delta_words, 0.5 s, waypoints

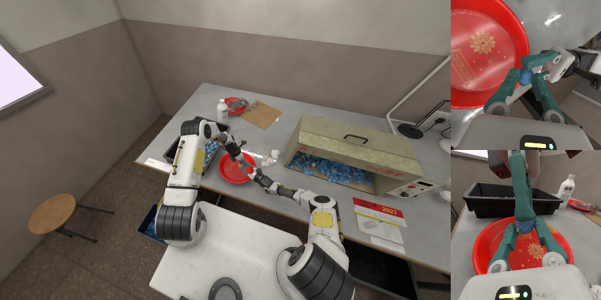R 122 806 479, -72 -1 70, 64 -40 65, 26. L 108 783 490, 50 84 -21, 43 -45 -78, 20. Camera 1676, 0 80 60, 100 0 0

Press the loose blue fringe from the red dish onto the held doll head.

R up 1 away 1 tipaway 0 close 26 L right 7 down 9 near 3 tipaway 0 close 2
